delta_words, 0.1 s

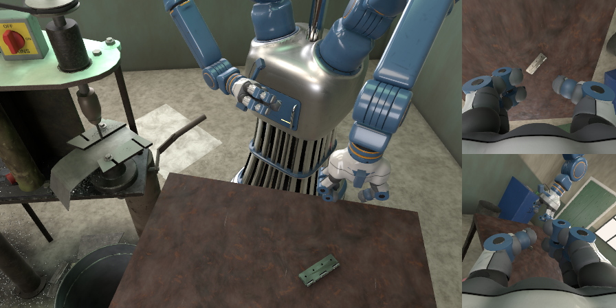R 97 520 689, 61 -10 -78, -68 -56 -47, 7, tips 0 -15 113, 15 14 115, -15 14 115. L 236 552 439, 0 100 0, 97 0 -26, 36, tips 0 29 107, 15 -29 109, -15 -29 109. Camera 771, 0 71 71, 100 0 0

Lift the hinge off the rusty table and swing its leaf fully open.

R left 10 down 10 away 3 tipnear 2 cw 9 tipright 9 close 3t500499501i500499500m500499500 L left 10 down 33 near 19 cw 17 open 2t500501501i500499501m500499501
